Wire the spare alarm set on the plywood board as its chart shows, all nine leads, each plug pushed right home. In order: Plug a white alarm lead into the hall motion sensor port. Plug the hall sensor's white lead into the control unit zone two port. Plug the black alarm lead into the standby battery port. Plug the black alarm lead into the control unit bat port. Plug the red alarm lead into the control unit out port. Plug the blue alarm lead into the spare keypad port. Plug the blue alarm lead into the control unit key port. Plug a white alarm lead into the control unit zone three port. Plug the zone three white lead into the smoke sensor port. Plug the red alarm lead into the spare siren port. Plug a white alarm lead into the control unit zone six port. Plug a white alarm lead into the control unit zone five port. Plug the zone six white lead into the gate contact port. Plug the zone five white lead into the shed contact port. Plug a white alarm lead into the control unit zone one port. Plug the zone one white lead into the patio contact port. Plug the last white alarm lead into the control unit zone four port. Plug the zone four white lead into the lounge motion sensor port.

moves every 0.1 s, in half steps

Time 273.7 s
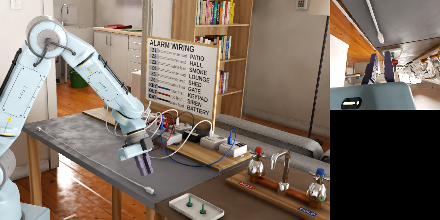C516 R496626517536587466568500573017e426524506

R509540494500508500500
R509546494500508500500
R505544496
R501534498
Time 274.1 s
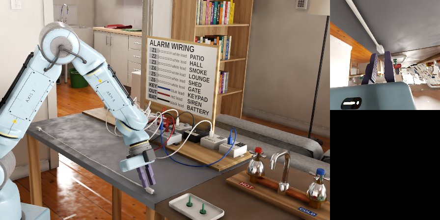C516 R497635516534587464571500570017e434528508

R498522499
R500514500
hold
R500506500
hold
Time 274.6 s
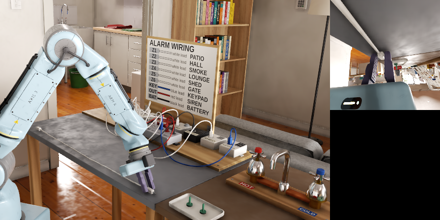C516 R497638515535587464571500570017e435529509

hold
R500504500500500500492
R500502500500500500492
R500502500500500500492
R500502500502500501488
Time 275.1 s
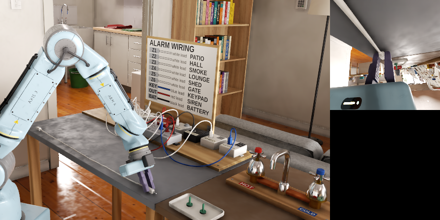C516 R497638515535586464571501570011e435529509

hold
hold
R502482501500494500500
R498460506501486503500
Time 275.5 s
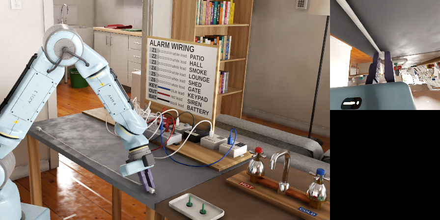C516 R497637516535587465570501571011e434529509

R492444523500472507500e458476476
R488442542500460514500
R483448556500454519500
R480452565500448519500
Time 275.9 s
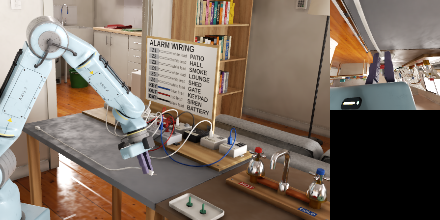C516 R495625524535590475548506588011e425524504

R478454571502444520500
R476454575503440518500
R476454579504436517500
R473454583502434515500e493496488
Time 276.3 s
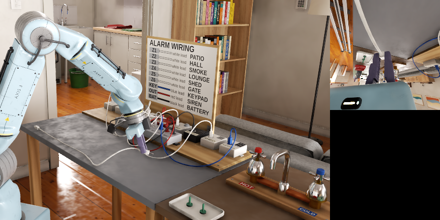C516 R489615540530595491504508600011e420521503

R473458583501432513500e502500489
R473462583500430512500e508502495
R472466584499430509500e516506501
R474470585497430508500e526510504
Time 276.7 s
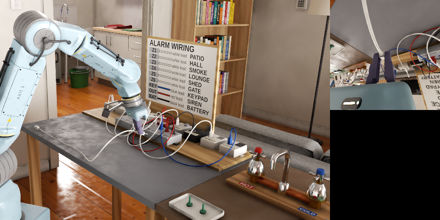C516 R483606559523597505453506588011e421522502

R473474583494432506500e531514510
R473478583492432505500e539518517
R473482583491432504500e543524525
R475486584491430504500
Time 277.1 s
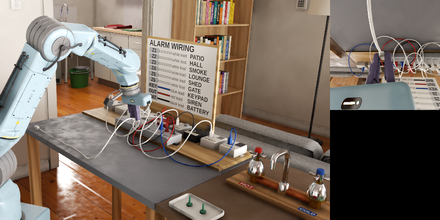C516 R478601577515598509415508553011e429526505

R476492582488432504500
R476494579486434503500
R476496579487432501500
R477496578488432500500
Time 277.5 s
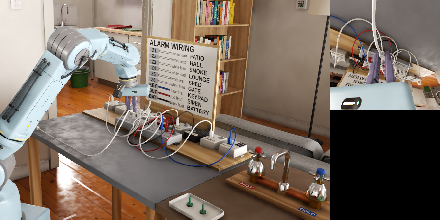C516 R472599595508599506400508503011e439533517

R479498574488432497500
R479500570487432494500e517532563
R479500567488434490500e508528562
R479500563487434487500e496522562
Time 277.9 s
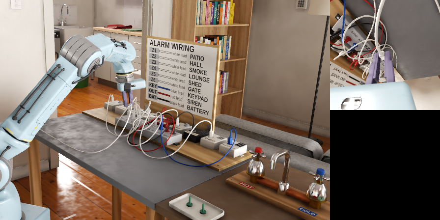C516 R468599610511599500413510452011e442540531

R480500558486434481500e485516557
R483500556483436478500e480514554
R484500551484438473500
R487502546483440470500
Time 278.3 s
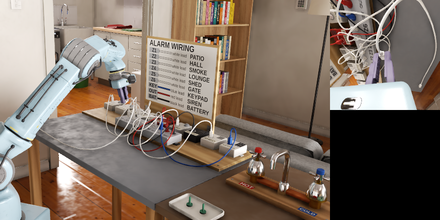C516 R464599623527596498447513416011e438543543

R489502543482440469500
R494502543483440468500
R499502542487442465500
R505502537490442463500e490496505
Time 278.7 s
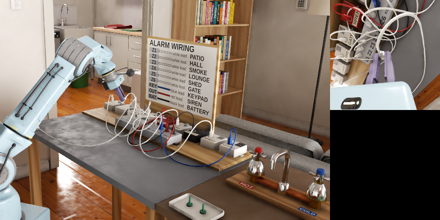C516 R462600632550587503493508401011e432543550

R515502533496444462500e500492488
R524500529502446459500e504488479
R529500525507448455500e507488474
R529500521510450454500
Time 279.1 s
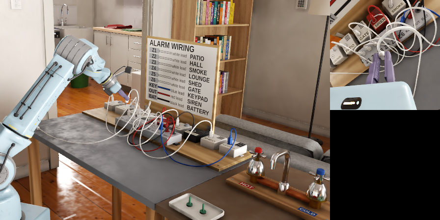C516 R467600639568567528536503407011e433541546

R523502519511460464500
R517502513512470474500
R508500505507484485500
R503500499503494495500
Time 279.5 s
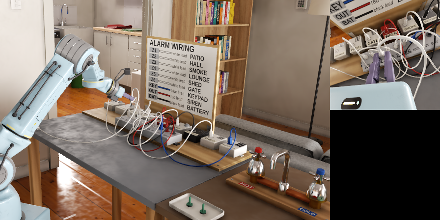C516 R471600642572550549556499417011e434540543

hold
hold
hold
hold
